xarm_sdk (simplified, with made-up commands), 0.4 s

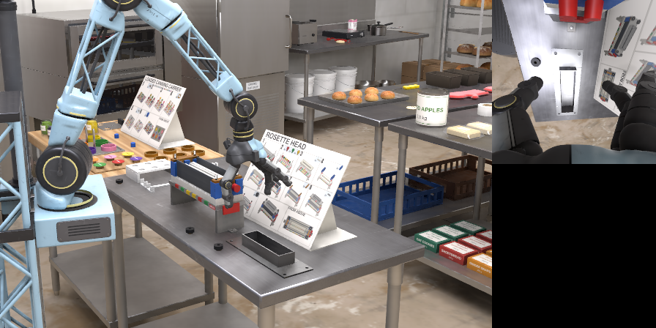R 582 0 155, 10 3 -99, 95 28 11, 113, tips 0 -71 176, 30 121 160, 0 65 178, -30 123 159. Base. Camera 19 -1886 841, 27 92 -29, 96 -28 0
arm.set_servo_cartesian([581.6, -0.1, 155.3, 173.9, -0.3, 106.2])
arm.set_gripper_position(629)
arm.move_thumb(0.0, -71.0, 176.0)
arm.move_index(30.3, 120.7, 160.5)
arm.move_middle(0.0, 65.0, 178.3)
arm.move_ring(-30.3, 122.5, 158.5)
base.move(0.0, 0.0, 0.0)

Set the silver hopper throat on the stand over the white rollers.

arm.set_servo_cartesian([602.2, -91.4, 98.5, 170.4, 0.2, 106.0])
arm.set_gripper_position(616)
arm.move_thumb(0.0, -68.6, 176.5)
arm.move_index(30.3, 125.0, 156.4)
arm.move_middle(0.0, 65.1, 178.2)
arm.move_ring(-30.3, 124.4, 157.6)
